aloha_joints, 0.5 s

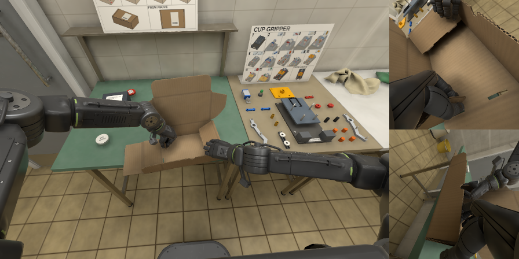R joints 53 57 -87 129 15 -46 10, 441 -119 903, 54 -15 -83, 31 95 3, 60, tips 8 3 104, 19 77 105, 3 73 105, -11 74 102, -23 74 92. L joints 90 26 -121 87 91 -40 -10, 515 88 865, -5 33 -94, -34 88 33, 0, tips 15 -30 104, 18 -41 105, 4 -42 104, -10 -41 102, -23 -39 92. Torso joints 770. Base. Camera 124 -8 1435, 64 -4 -77, -7 -100 0
[1.569, 0.459, -2.118, 1.520, 1.586, -0.704, -0.174, 0.00, 0.015, -0.030, 0.104, 0.018, -0.041, 0.105, 0.004, -0.042, 0.104, -0.010, -0.041, 0.102, -0.023, -0.039, 0.092, 0.919, 0.996, -1.516, 2.245, 0.268, -0.799, 0.182, 0.74, 0.008, 0.003, 0.104, 0.019, 0.077, 0.105, 0.003, 0.073, 0.105, -0.011, 0.074, 0.102, -0.023, 0.074, 0.092, 0.770, 0.000, 0.000, 0.000]

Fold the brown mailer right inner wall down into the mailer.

[1.544, 0.442, -2.122, 1.471, 1.619, -0.729, -0.218, 0.00, 0.014, -0.046, 0.099, 0.017, -0.034, 0.102, 0.004, -0.041, 0.103, -0.010, -0.041, 0.102, -0.023, -0.040, 0.092, 0.930, 1.013, -1.515, 2.253, 0.288, -0.792, 0.169, 0.86, 0.013, 0.000, 0.104, 0.018, 0.083, 0.105, 0.003, 0.079, 0.105, -0.011, 0.080, 0.102, -0.023, 0.080, 0.090, 0.769, 0.000, 0.000, 0.000]
